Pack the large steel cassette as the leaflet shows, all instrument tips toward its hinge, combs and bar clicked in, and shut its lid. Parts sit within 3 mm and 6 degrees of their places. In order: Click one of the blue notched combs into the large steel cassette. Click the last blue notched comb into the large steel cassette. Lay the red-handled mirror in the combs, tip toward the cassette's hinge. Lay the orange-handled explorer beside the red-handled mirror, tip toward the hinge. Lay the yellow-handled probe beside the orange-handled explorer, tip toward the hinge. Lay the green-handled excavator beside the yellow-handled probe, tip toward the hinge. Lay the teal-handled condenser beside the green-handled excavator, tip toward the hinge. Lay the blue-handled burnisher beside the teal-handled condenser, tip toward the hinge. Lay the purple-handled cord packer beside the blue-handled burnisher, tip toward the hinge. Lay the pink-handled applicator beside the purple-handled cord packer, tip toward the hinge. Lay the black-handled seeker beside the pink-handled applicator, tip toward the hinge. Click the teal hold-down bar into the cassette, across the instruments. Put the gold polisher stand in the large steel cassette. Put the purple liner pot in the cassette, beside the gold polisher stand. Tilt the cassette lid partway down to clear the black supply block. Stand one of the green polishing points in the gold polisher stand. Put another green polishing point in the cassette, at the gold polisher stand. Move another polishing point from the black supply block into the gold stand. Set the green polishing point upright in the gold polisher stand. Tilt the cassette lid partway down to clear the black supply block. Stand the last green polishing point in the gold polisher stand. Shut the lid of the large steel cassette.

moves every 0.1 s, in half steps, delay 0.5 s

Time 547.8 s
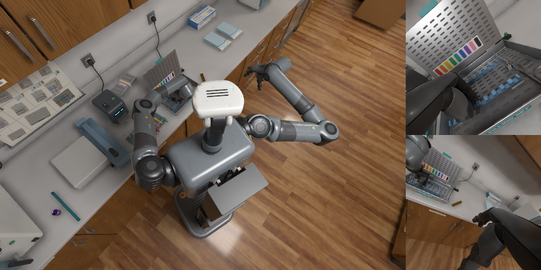C563 R582715447500600500447500585096t517487622i529606623m506607625r482607621e635679347 L474772448505600499581495441001t516463624i524445624m506445624r486457556e447681368

L500510500
L500508500
hold
L500508498
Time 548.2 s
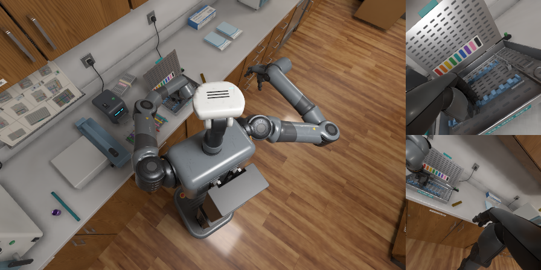C563 R582715447500600501447499585096t517487622i529606623m506607625r482607621e635679347 L474772448505600499581496441001t516463623i524445624m506445624r486457556e448682368

hold
hold
L500500500
L500494500
L500488500
